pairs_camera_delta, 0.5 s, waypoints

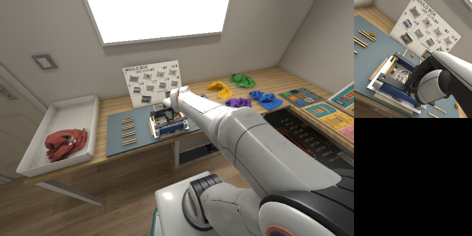R -39 10 724, 0 66 75, -29 -72 63, 0, tips 21 56 176, 34 73 177, 9 80 178, -14 60 79, -31 59 72. Base. Camera 669, 0 -68 -73

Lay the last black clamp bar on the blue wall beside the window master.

position x=-2 y=+3 z=+1 rotation rx=-0.5 ry=+0.5 rz=+0.7 thumb thumb_x=+2 thumb_y=+12 thumb_z=-4 index index_x=-1 index_y=-3 index_z=-1 middle middle_x=-1 middle_y=-7 middle_z=-4 ring ring_x=+0 ring_y=+0 ring_z=+0 little little_x=+1 little_y=+0 little_z=+0 | base forward=+0 left=+0 turn_left=+0.0
